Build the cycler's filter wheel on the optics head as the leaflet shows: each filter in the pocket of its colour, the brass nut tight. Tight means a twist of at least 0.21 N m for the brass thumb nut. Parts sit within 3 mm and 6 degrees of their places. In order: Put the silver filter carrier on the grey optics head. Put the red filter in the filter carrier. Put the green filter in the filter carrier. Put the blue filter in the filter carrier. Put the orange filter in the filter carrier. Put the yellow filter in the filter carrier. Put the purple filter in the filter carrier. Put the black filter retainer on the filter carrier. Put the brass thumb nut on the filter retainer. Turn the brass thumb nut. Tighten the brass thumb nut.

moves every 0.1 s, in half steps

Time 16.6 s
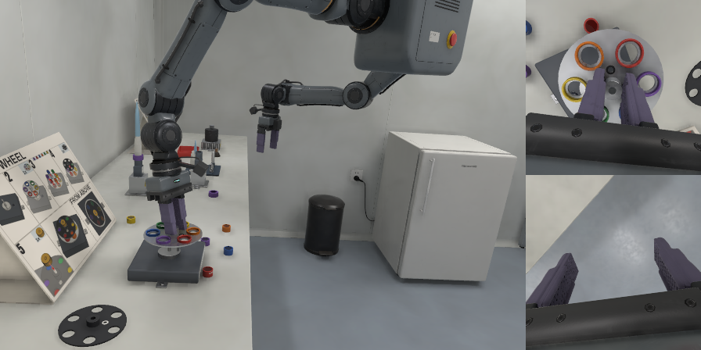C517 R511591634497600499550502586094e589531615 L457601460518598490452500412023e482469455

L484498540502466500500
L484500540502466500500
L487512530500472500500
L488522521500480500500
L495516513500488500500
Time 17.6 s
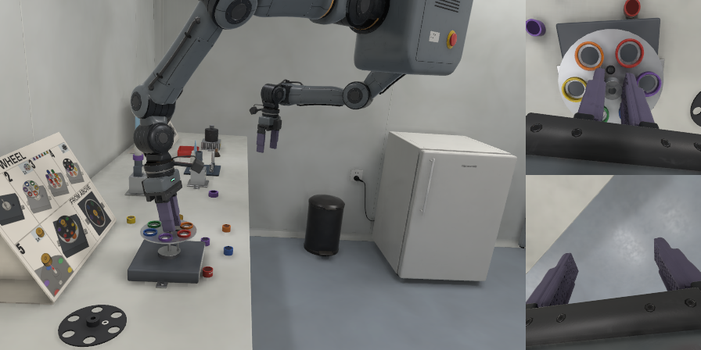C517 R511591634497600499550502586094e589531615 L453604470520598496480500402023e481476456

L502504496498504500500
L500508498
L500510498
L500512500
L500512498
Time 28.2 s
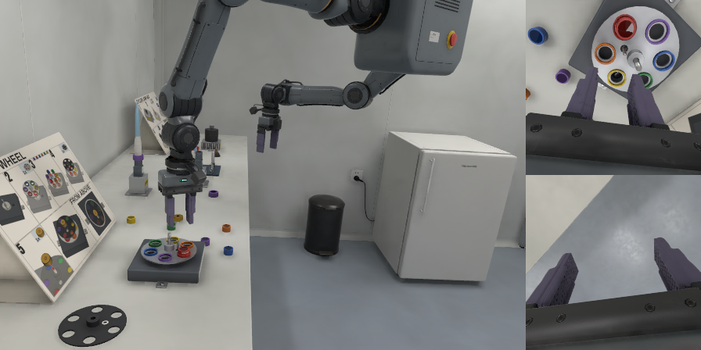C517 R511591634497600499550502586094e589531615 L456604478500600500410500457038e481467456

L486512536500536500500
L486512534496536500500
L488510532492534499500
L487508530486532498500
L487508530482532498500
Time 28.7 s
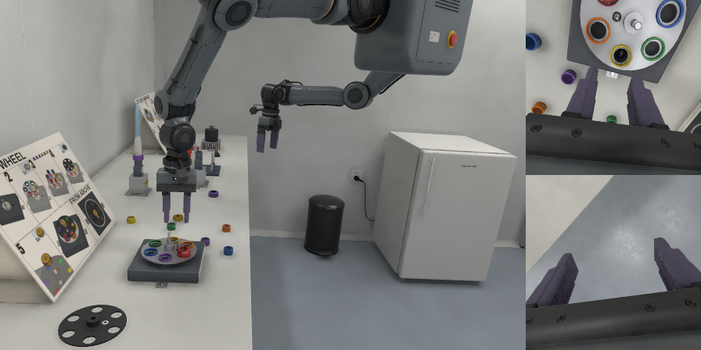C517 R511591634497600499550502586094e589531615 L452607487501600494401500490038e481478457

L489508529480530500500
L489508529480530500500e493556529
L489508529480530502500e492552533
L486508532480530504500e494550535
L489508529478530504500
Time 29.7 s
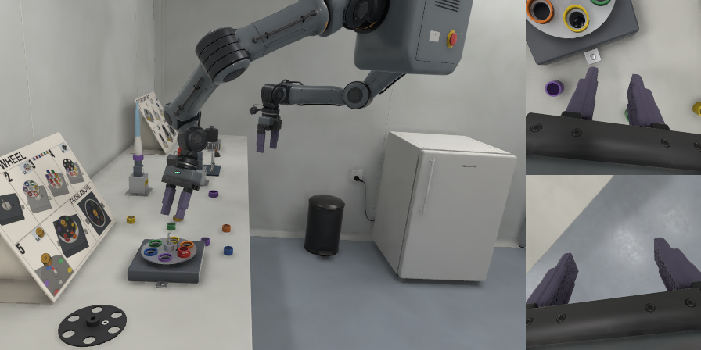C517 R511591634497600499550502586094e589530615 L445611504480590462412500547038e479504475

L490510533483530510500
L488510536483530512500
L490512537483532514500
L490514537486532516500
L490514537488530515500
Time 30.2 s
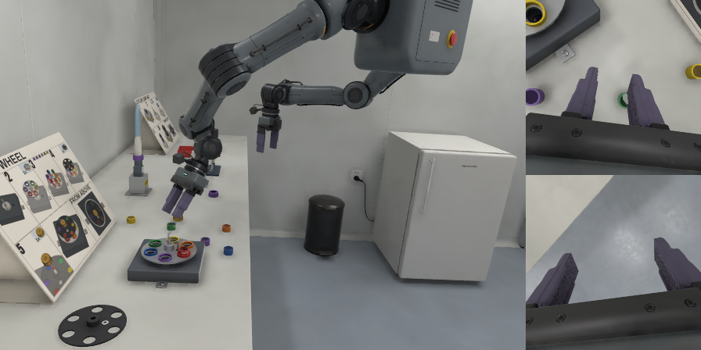C517 R511591634497600499550502586094e589530615 L442614514458580458430500571038e479512484

L490516537488530515500
L492524533489526513500
L493526527491522511500
L496516515495514509500
hold
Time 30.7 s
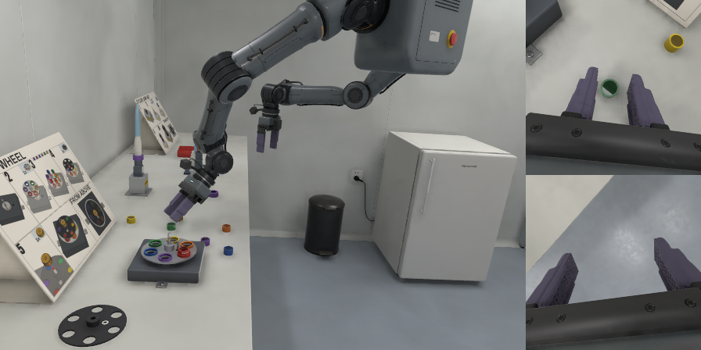C517 R511591634497600499550502586094e589530615 L440620522440570462447501585038e480516490

L500502498
hold
L500502498
L495512494502498500500
L493524491
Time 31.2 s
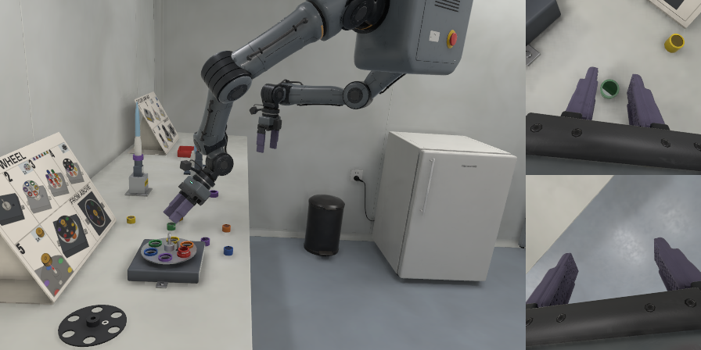C517 R511591634497600499550502586094e589530615 L439621521440570462446500584038e480516490

L495526493
L500518498
L500508502
hold
L500500500
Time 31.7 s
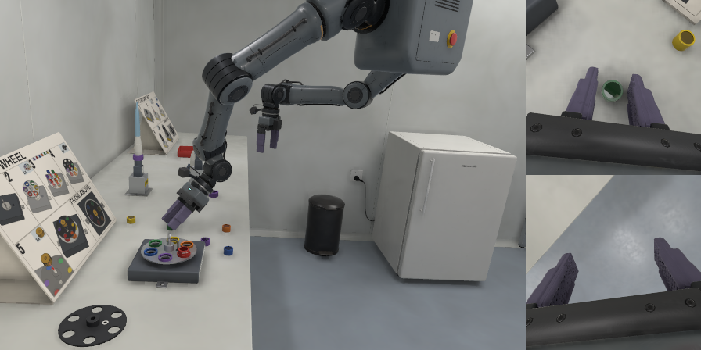C517 R511591634497600499550502586094e589530615 L439625521440570462446500584038e480517492

L500500500502500500462
hold
hold
hold
hold
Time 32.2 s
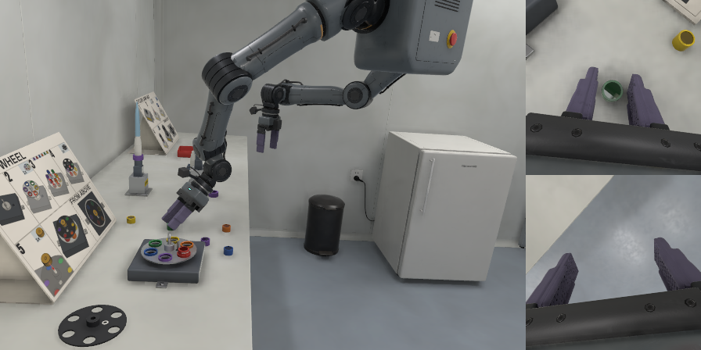C517 R511591634497600499550502586094e589530615 L439625521440571463446499584031e480516491

hold
hold
hold
L500496498
L501482494
L500466482500496500500
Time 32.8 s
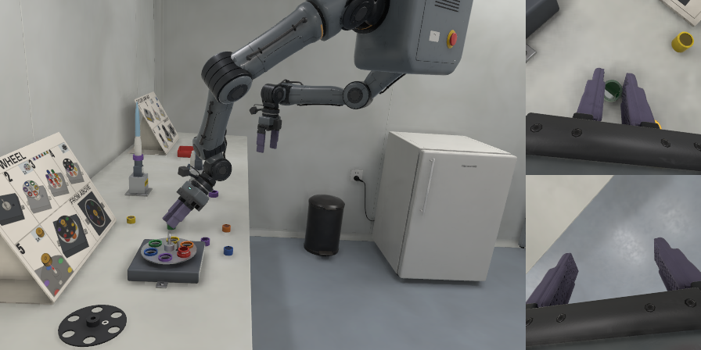C517 R511591634497600499550502586094e589530615 L439623520440571463446499584024e480515490

L501458454498490498500
L502460425498486498500
L502466407500484500500
L500472397500480500500
L500476395500480500500
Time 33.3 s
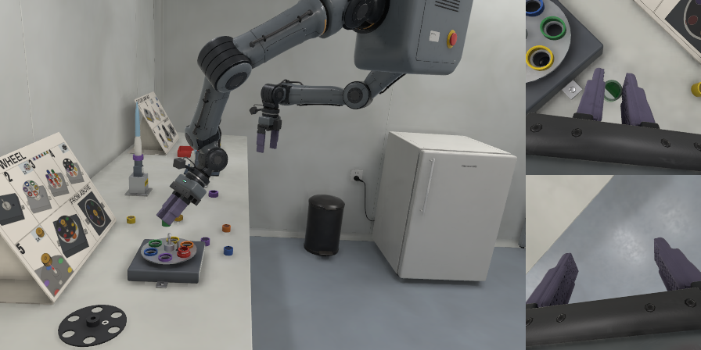C517 R511591634497600499550502586094e589530615 L439613499446571455435500576024e480507476

L500478397500480500500
L503480401500482500500
L502488409498484500500
L501506436498490498500
L500520466500494498500
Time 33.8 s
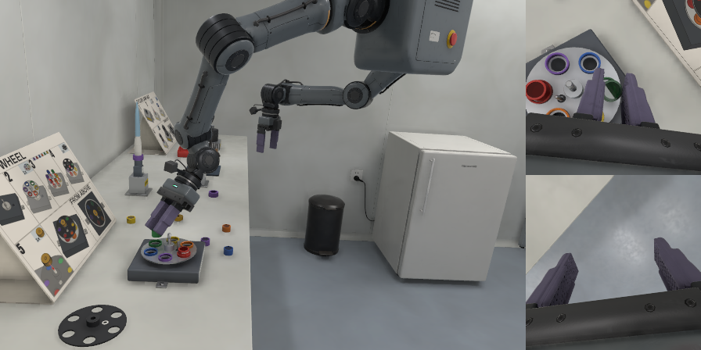C517 R511591634497600499550502586094e589530615 L440610475454571447425500566024e480498466

L500516486
hold
hold
hold
L498502502
L496504504
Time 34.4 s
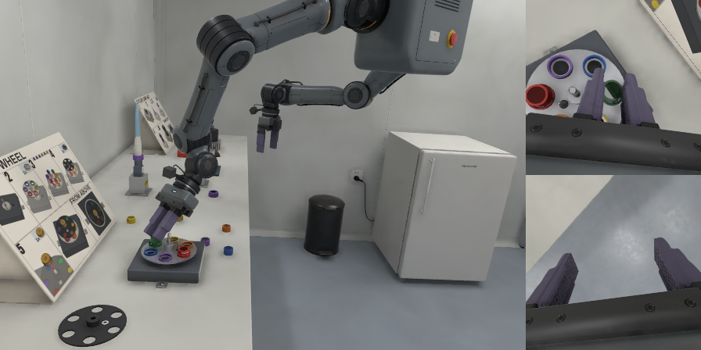C517 R511591634497600499550502586094e589530615 L440612473455571446424500565024e481498466

L496506504
L498508502
L500508500
L500506498
L500504498
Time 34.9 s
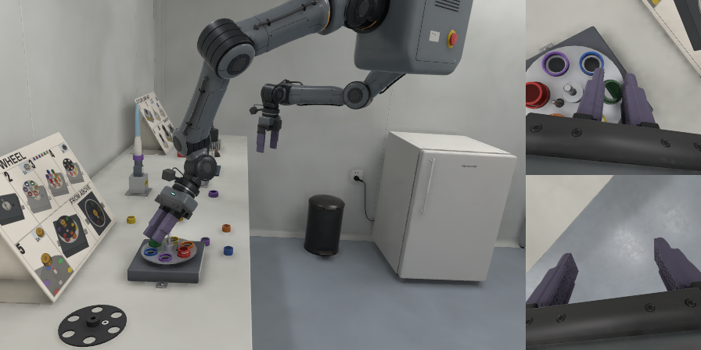C517 R511591634497600499550502586094e589530615 L439614473455571446424500565024e481500467

hold
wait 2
L500500502500500500515
L500500502500500500507
L500500500
hold
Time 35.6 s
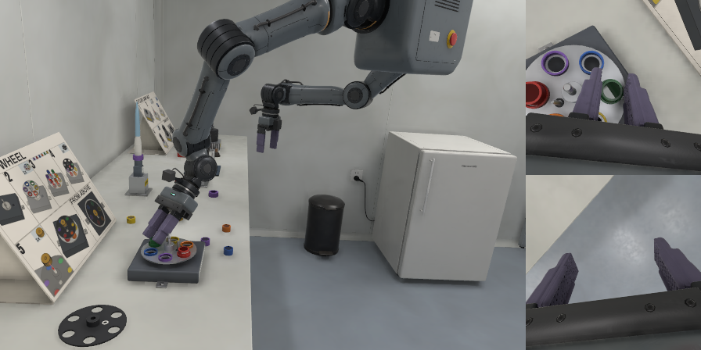C517 R511591634497600499550502586094e589530615 L439614474455571446424500565031e481500467

hold
hold
L500488500
L500470500
L508450501502502500507
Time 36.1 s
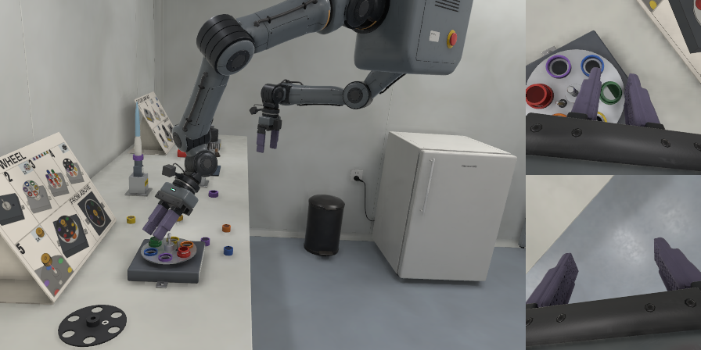C517 R511591634497600499550502586094e589530615 L440610474454571447424500565031e480498466

L523436507504504500500
L546446513504506498500
L573478522504506496500
L590512528504508496500
L594534530504508496500e504534514
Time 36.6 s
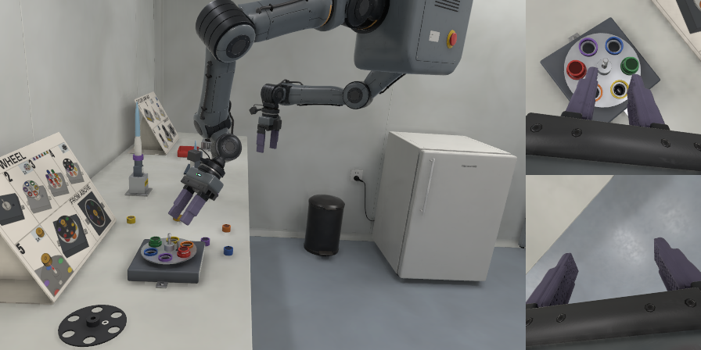C517 R511591634497600499550502586094e589530615 L457603479453575453429499570038e481491462

L592542528504508496500
L588544526504508496500
L585544523504506496500
L579544523504506496500
L563544521
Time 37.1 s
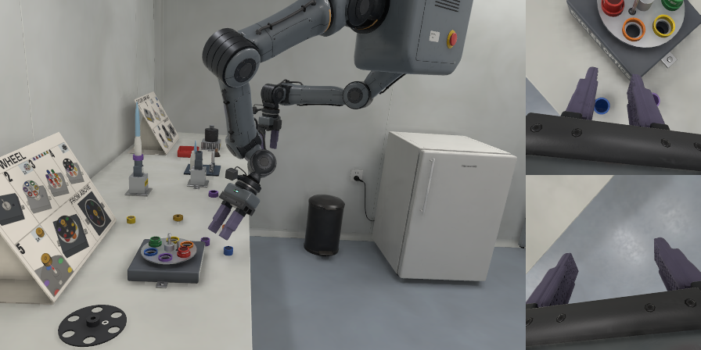C517 R511591634497600499550502586094e589530615 L480615486453578458433500574038e484504466

L540540514502502498500
L521528506
L506510501500502500500
L500502500
hold
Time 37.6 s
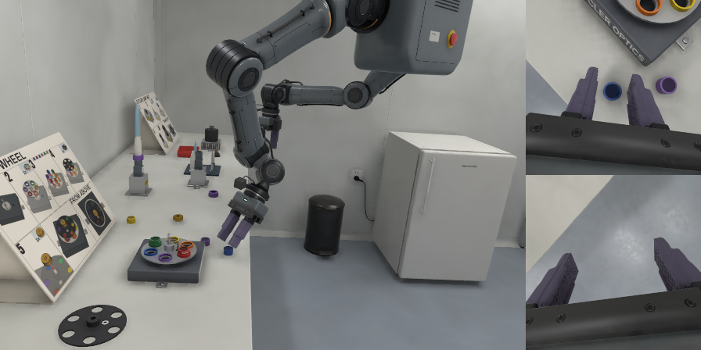C517 R511591634497600499550502586094e589530615 L484620487453578459434500575038e486509468

hold
L498512502
L496524504
L496524502
L498518500
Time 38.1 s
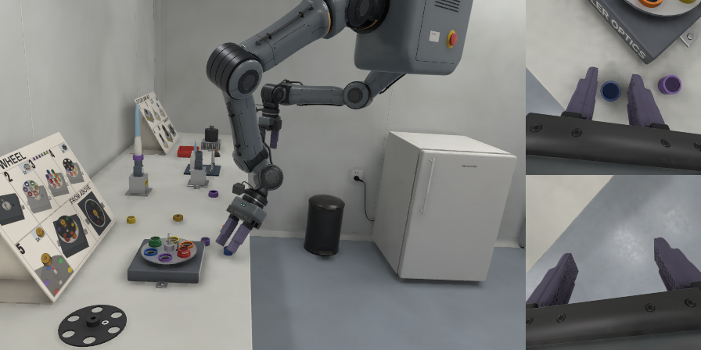C517 R511591634497600499550502586094e589530615 L483625488453578459434500575038e485511470

hold
hold
hold
L500500500500498500462
hold
hold
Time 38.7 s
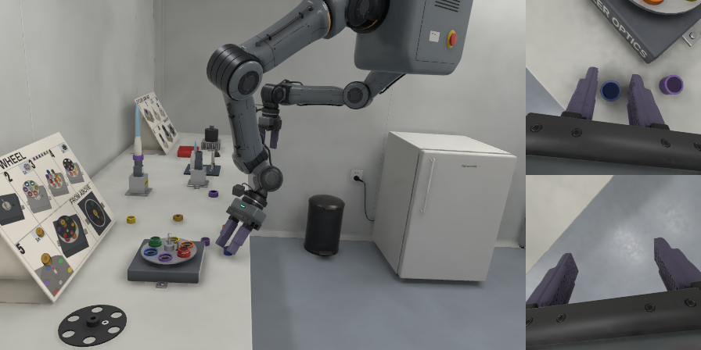C517 R511591634497600499550502586094e589530615 L483625488453578459433500575038e486512470

hold
hold
hold
L500490500
L498472500
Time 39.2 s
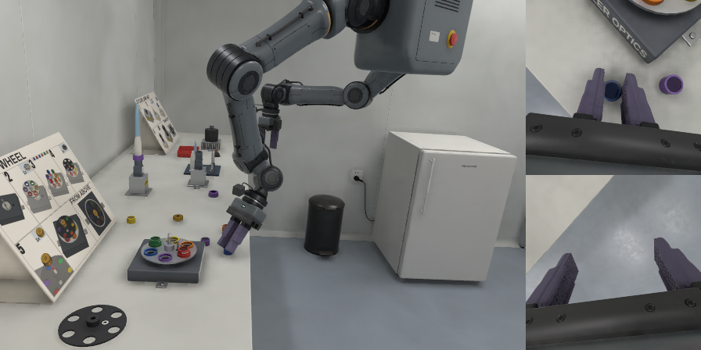C517 R511591634497600499550502586094e589530615 L483624488453578459434500575024e486511470

L491452493
L478434486500502500500
L459432476
L440440465500502500500
L427450460500502500500
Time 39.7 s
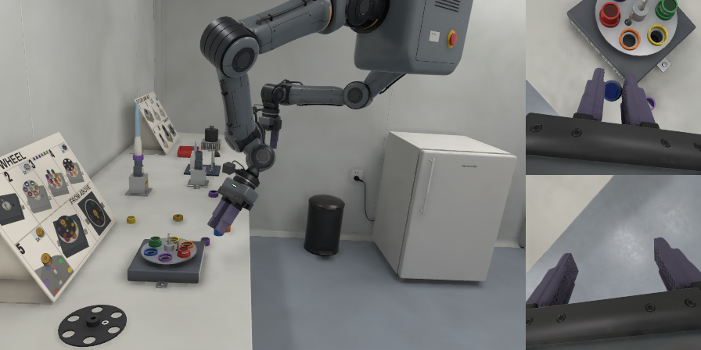C517 R511591634497600499550502586094e589530615 L475608483453578460435500576024e482496462

L421460457
L420470455500502500500
L418474453500504500500
L416480453
L414490453502502500500
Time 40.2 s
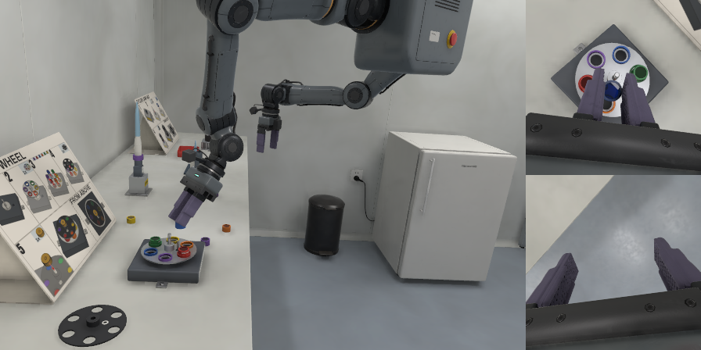C517 R511591634497600499550502586094e589530615 L452600470452578460436500577024e481478456

L425512458502502500500
L444540468500502500500
L468556482500502500500
L487554493
L500538498
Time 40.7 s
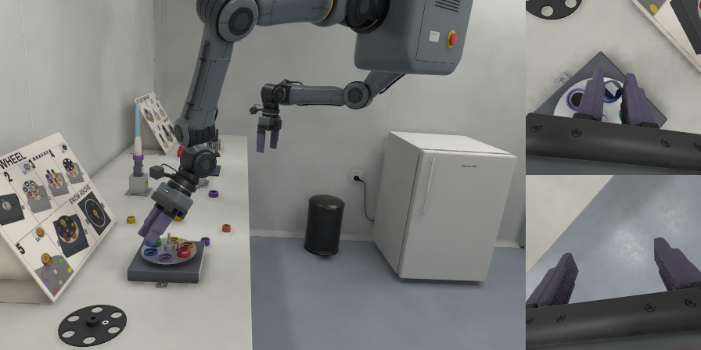C517 R511591634497600499550502586094e589530615 L439609462452579461437500578024e482483457

hold
hold
L500500500
hold
L500504500
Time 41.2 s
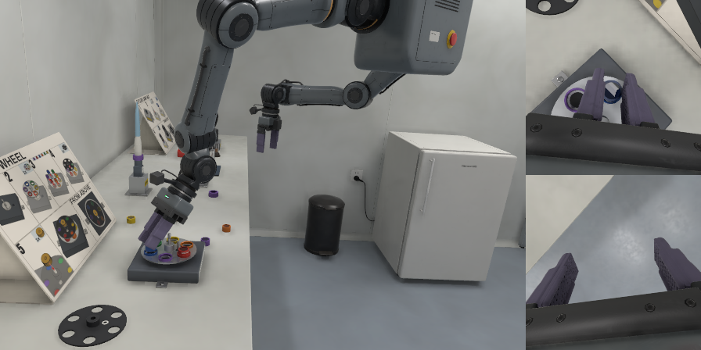C517 R511591634497600499550502586094e589530615 L439612462452579461437500578024e482485458

L500506500
L500510500
L500510500
L500508500
hold
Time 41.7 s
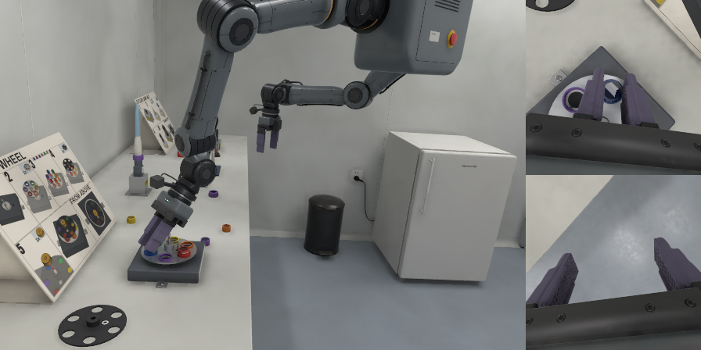C517 R511591634497600499550502586094e589530615 L439614462452579461437500578024e482487458

hold
hold
L500500500500500500514
L500500500500500500507
hold
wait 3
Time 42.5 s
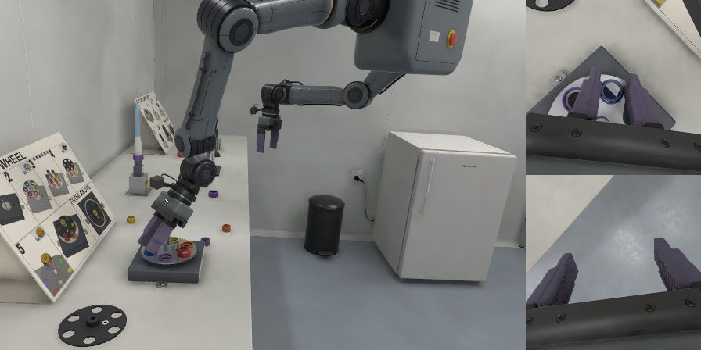C517 R511591634497600499550502586094e589530615 L439614462452579461437500578031e482487458

L500490502500502500500
L500470502500504500500
L505450509498512502507
L515440526498522502500
L529452545498528502500
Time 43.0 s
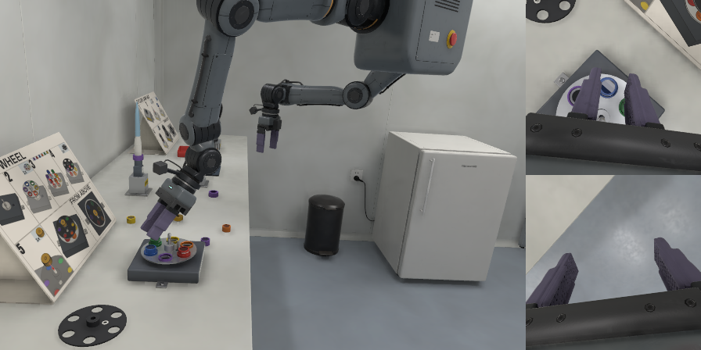C517 R511591634497600499550502586094e589530615 L441605465447578466445500584031e482478456

L537476560498532502500
L542498568498534504500
L542510566498534504500
L541516564498534504500
L539516562500534504500
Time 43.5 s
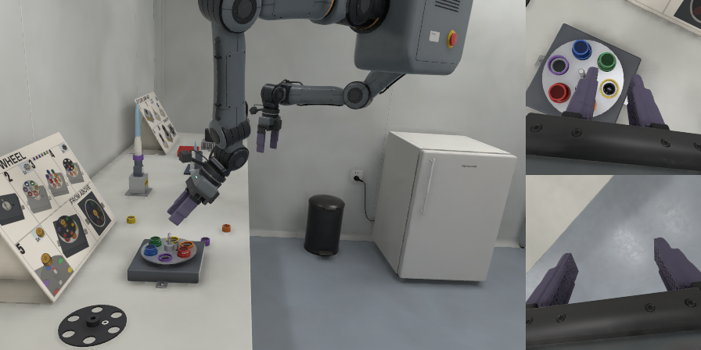C517 R511591634497600499550502586094e589530615 L450603481438576481471500596038e483480455

L537516558500532504500
L537518558500534504500
L539518558501534506500e504552514
L539518558501534506500e504554518
L535516562501534506500e510554515
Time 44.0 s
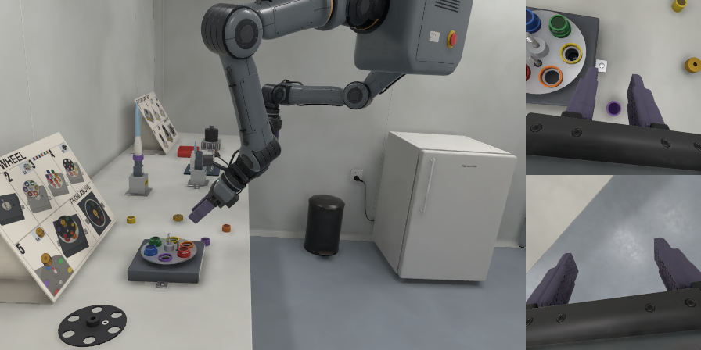C517 R511591634497600499550502586094e589531615 L462608499432573504505500600038e484493458

L539518562500534504500
L541520562500534504500
L544520565503534506500
L544522567502534504500
L546526567500532504500
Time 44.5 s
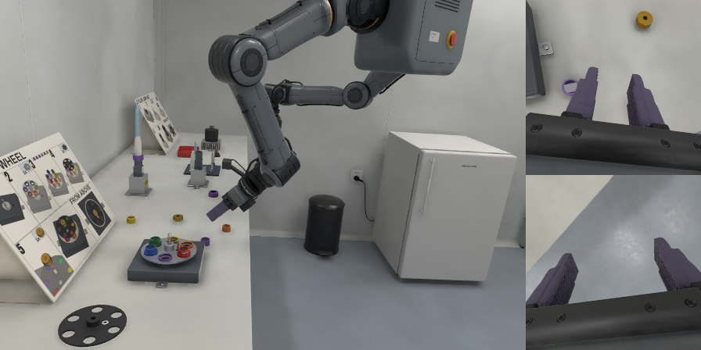C517 R511591634497600499550502586094e589531615 L474614517434570526537500593038e488506462

L537528556502526504500
L527532539502518502500
L514524520500510500500
L507510507500504500500
L500502500
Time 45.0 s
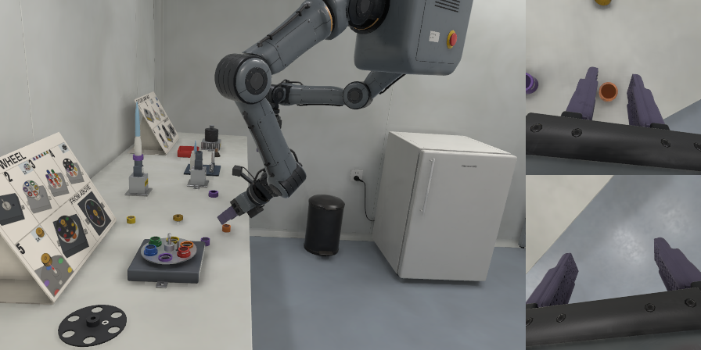C517 R511591634497600499550502586094e589531615 L480620527437569536550500586038e490514466

hold
hold
L496512500
L496524498
L498524498
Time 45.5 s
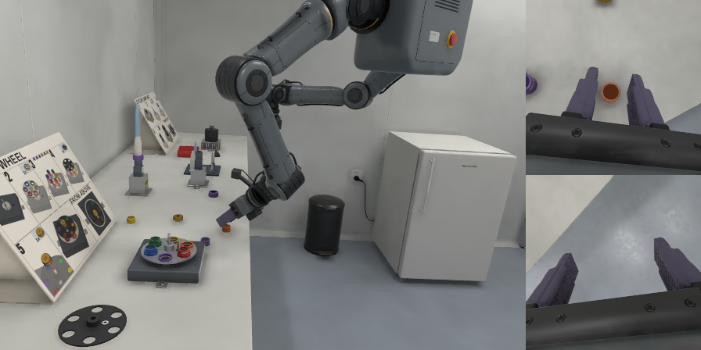C517 R511591634497600499550502586094e589531615 L479623526437569536550500586038e491516467

L500516500
L500508500
hold
L500500500
L500500500500500500462
hold
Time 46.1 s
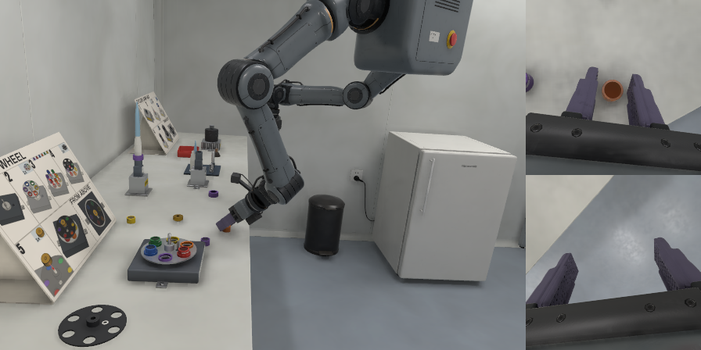C517 R511591634497600499550502586094e589531615 L479625526437569536550500586038e492517467

hold
hold
hold
hold
L500496500
L497480494500496500500
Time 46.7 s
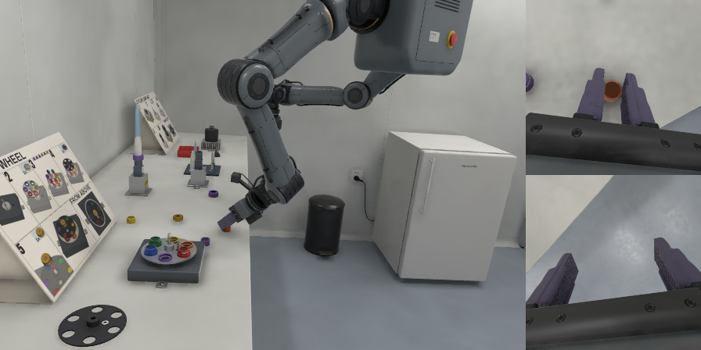C517 R511591634497600499550502586094e589531615 L479624526437569536550500587024e492517467

L492464483500490500500
L481460458500480500500
L471466439500470500500e488468483
L470474431500466500500
L468478433500466500500
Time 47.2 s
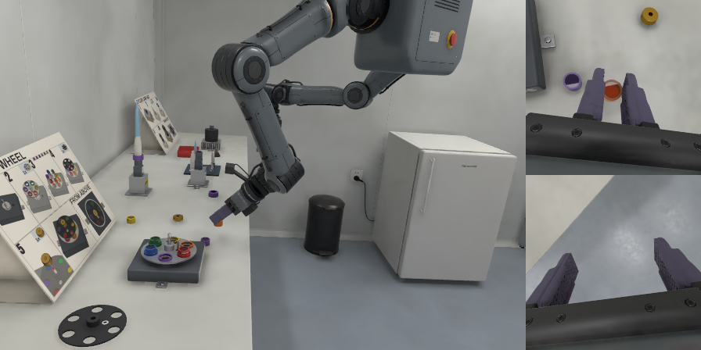C517 R511591634497600499550502586094e589531615 L473615512431569520528500596024e489509463

L470482433500464500500
L470486433500464500500
L472486435498464500500
L472486435498464500500
L472486433500466500500
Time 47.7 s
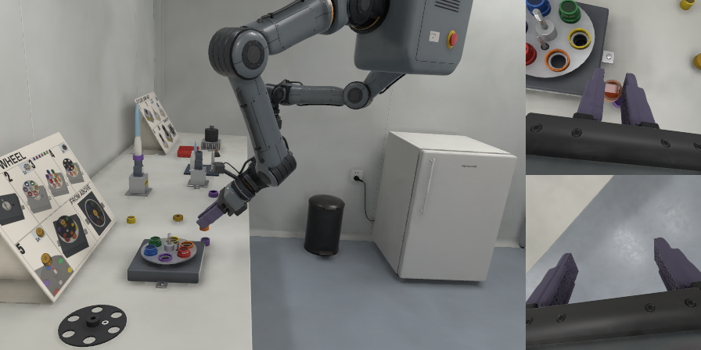C517 R511591634497600499550502586094e589531615 L466611495428569498497500600024e488502458

L470486431500466500500
L470488427500466500500
L470492429500468500500
L478506444500476500500
L486520465500484498500
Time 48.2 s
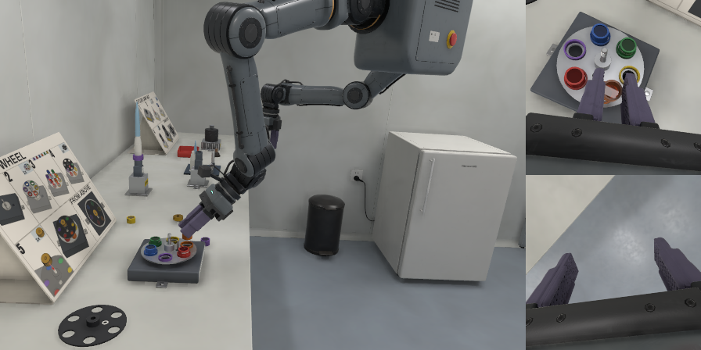C517 R511591634497600499550502586094e589531615 L458609477431569477468499595024e486491455

L496518486500492498500
hold
hold
hold
L502502500
L504504502
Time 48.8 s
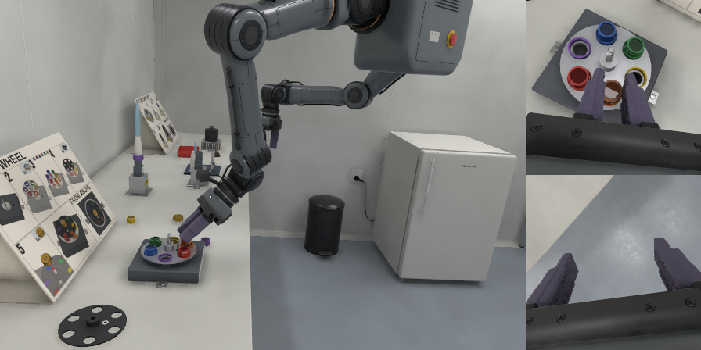C517 R511591634497600499550502586094e589531615 L458612475432569475465500594024e486492455

L504506502
L502508500
L500510500
L500508500
L500504500
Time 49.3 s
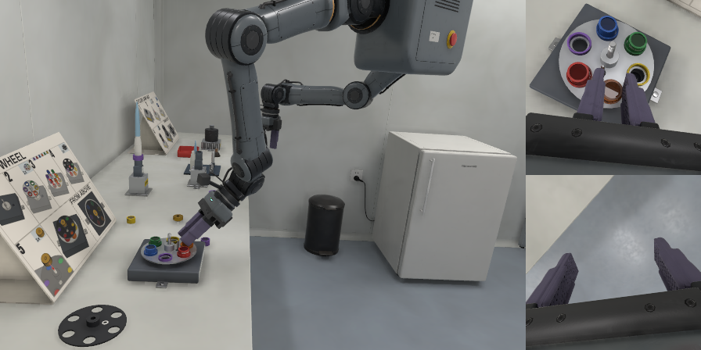C517 R511591634497600499550502586094e589531615 L458614475432569475465500594024e486494456

hold
hold
L500500500500500500515
L500500500500500500507
hold
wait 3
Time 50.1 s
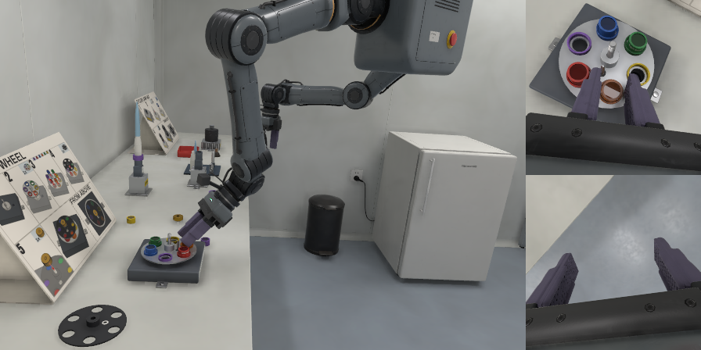C517 R511591634497600499550502586094e589531615 L458614475432569475465500594031e486494456

L500488502
L496468504500502500500
L480458518500506502507
L455464543498512502500
L437480568498516502500
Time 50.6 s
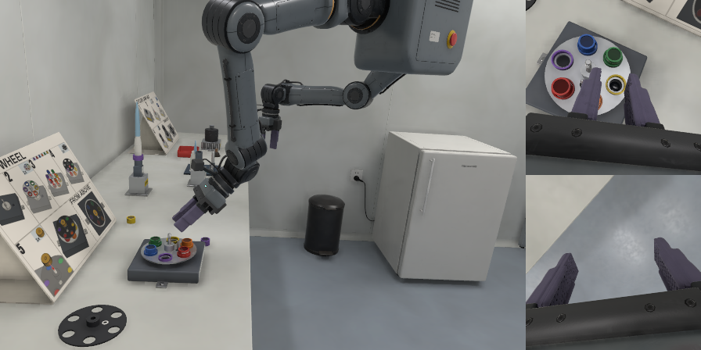C517 R511591634497600499550502586094e589531615 L451606482430568479471500596031e485488455

L428500579500520502500
L427514581500522502500
L425516581498522502500
L425516583498524504500
L425518583500524504500
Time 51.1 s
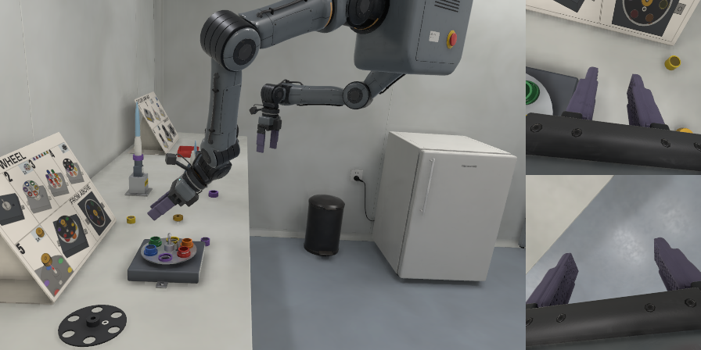C517 R511591634497600499550502586094e589531615 L430610505425566494492501600038e483496461

L427518581500522504500e492538537
L427518581500522502500e489536544
L429520581502522502500
L432522574502518502500
L447524560500514502500
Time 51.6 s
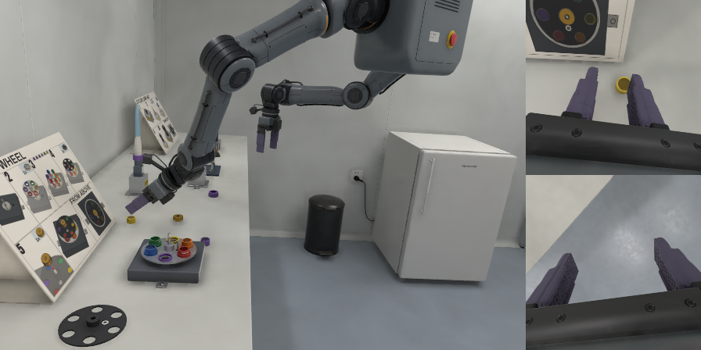C517 R511591634497600499550502586094e589531615 L410616526424564509511500599038e481508473

L465528542500510502500
L480524522500506500500
L495512507
hold
hold
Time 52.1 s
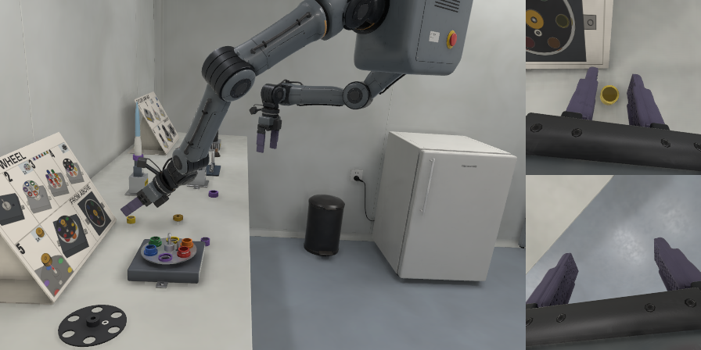C517 R511591634497600499550502586094e589531615 L407619530424564512515500599038e482513479

L500500498
hold
hold
L500500498
hold
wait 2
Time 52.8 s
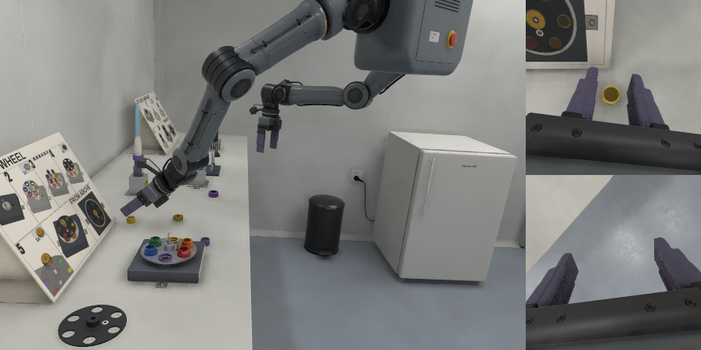C517 R511591634497600499550502586094e589531615 L407619530424564511515500599038e482513479

L500514502500500502500
L500528502
L504526504
L502516500
L500508498
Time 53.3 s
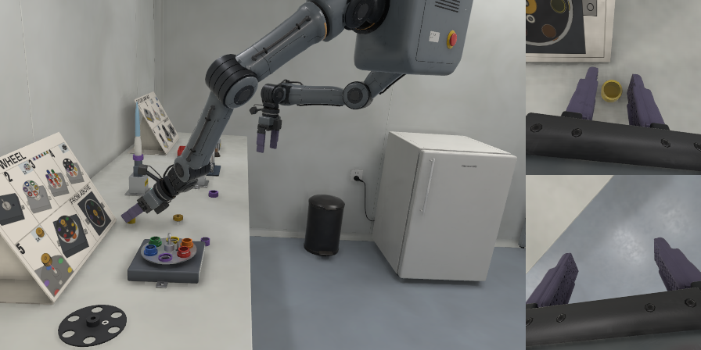C517 R511591634497600499550502586094e589531615 L407625530424563511515500599038e483517482

hold
L500500502
L498500502502500500462
L498500500
L500500498500500500500
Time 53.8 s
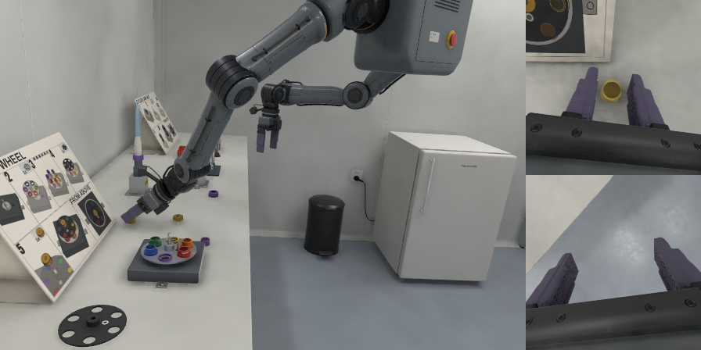C517 R511591634497600499550502586094e589531615 L407625530424563512515499599038e484518483

hold
hold
hold
L502496500
L506480495
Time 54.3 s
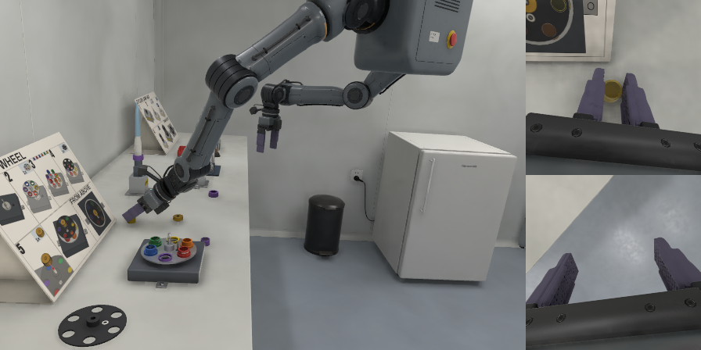C517 R511591634497600499550502586094e589531615 L407624530424563512515500599024e484517482

L512464485500496500500
L531460458500492500500
L551464436500490500500
L563472420500488500500
L569478416500486500500
